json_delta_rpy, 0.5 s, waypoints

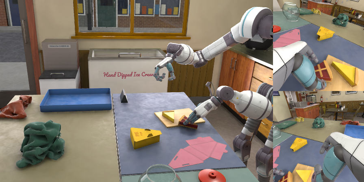R 682 -289 220, 13 55 -82, 98 -21 1, 25, tips 24 27 133, 25 90 135, 9 54 93. L 660 -70 53, 21 -61 -76, -88 -45 12, 44, tips 21 -14 153, 21 -102 155, 9 -54 93. Base. Camera 1598 901 722, -48 -80 -36, -86 50 3

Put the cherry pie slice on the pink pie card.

{"right": {"position": {"x": 0.9, "y": 0.7, "z": -0.1}, "rotation": {"roll": 0.0, "pitch": 0.2, "yaw": -0.3}, "thumb": {"thumb_x": 0.0, "thumb_y": -0.1, "thumb_z": -0.1}, "index": {"index_x": 0.0, "index_y": 0.2, "index_z": 0.1}, "middle": {"middle_x": -0.3, "middle_y": 0.0, "middle_z": -0.2}}, "left": {"position": {"x": 2.1, "y": -5.4, "z": -17.9}, "rotation": {"roll": 0.1, "pitch": -0.5, "yaw": 0.6}, "thumb": {"thumb_x": -0.1, "thumb_y": -0.4, "thumb_z": 0.0}, "index": {"index_x": 0.5, "index_y": -0.6, "index_z": 0.5}, "middle": {"middle_x": 0.0, "middle_y": 0.0, "middle_z": 0.2}}}
